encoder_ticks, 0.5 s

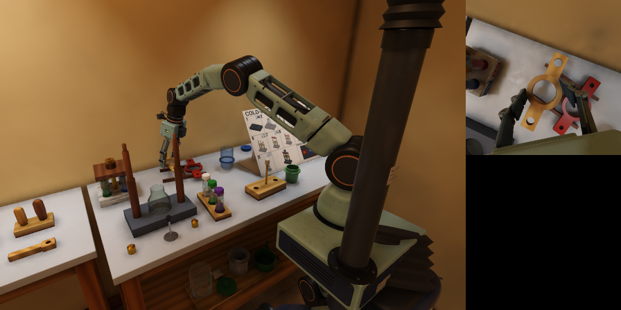R joints -21 56 -14 58 22 54 148, 721 205 824, 22 15 -96, 59 -81 0, 80. Torso joints 246. Base. Camera -260 537 1278, 76 -51 -40, -56 -83 -1
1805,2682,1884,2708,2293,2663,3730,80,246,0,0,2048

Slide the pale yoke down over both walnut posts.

1831,2609,1949,2717,2268,2756,3514,68,246,0,0,2048
